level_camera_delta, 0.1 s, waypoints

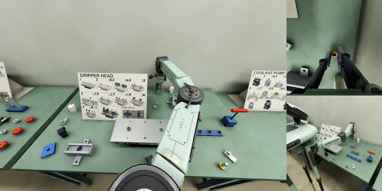R 128 499 646, 0 100 0, 3 0 100, 18. Base. Head 1 41. Camera 537, 0 65 76, 100 0 0

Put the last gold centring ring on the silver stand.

R500483500500500500482 B500500500 E505500
